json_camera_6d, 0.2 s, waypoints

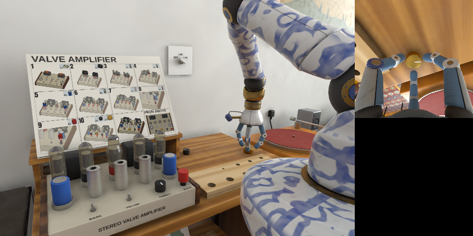R 281 108 881, -1 97 25, 42 -23 88, 45, tips 0 -30 146, 27 16 146, -26 15 146. Base. Camera 1151, 1 -97 -25
{"arm": {"position": [0.281, 0.108, 0.881], "rotation": [-0.905, -0.114, 0.409, 0.425, -0.227, 0.876], "gripper": 0.045, "thumb": [0.000, -0.030, 0.146], "index": [0.027, 0.016, 0.146], "middle": [-0.026, 0.015, 0.146]}, "base": [0.000, 0.000, 0.000]}

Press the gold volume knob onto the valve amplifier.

{"arm": {"position": [0.281, 0.120, 0.884], "rotation": [-0.906, -0.116, 0.407, 0.423, -0.224, 0.878], "gripper": 0.033, "thumb": [0.000, -0.023, 0.146], "index": [0.022, 0.013, 0.146], "middle": [-0.020, 0.012, 0.146]}, "base": [0.000, 0.000, 0.000]}
